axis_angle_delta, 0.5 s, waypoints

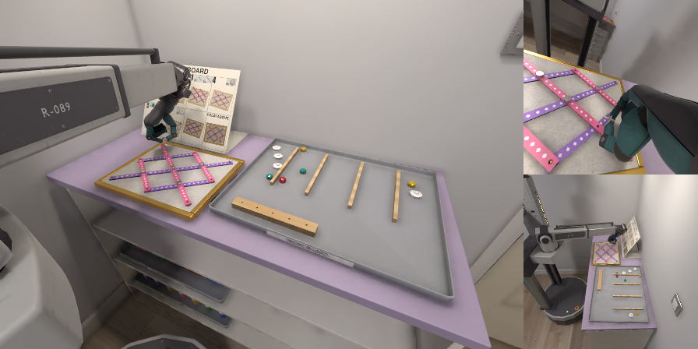R 576 311 72, -5 -17 -98, -94 34 -1, 0, tips 18 34 104, 19 60 104, 7 34 78, -8 30 71, -17 31 63. Base. Camera 124 -349 458, 69 42 -58, 51 -86 -1

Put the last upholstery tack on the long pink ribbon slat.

position: 2.9 -8.5 0.0; rotation: -0.09 -0.25 -0.96 32.2; gripper: 0.0; thumb: 0.0 0.2 -0.2; index: 0.0 -0.3 -0.2; middle: 0.0 0.0 0.0; ring: 0.0 0.0 0.0; little: 0.1 0.0 0.0
base: 0.0 0.0 0.0
